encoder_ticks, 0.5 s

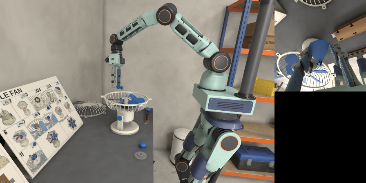R joints -6 48 -33 78 39 75 -19, 578 -60 209, -9 28 -96, -29 -93 -24, 50. Torso joints 427. Base. Camera 369 941 449, 7 -96 -26, -99 -10 7
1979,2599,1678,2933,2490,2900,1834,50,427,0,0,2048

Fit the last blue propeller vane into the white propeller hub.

1810,2458,1635,3193,2549,2725,2055,40,427,0,0,2048
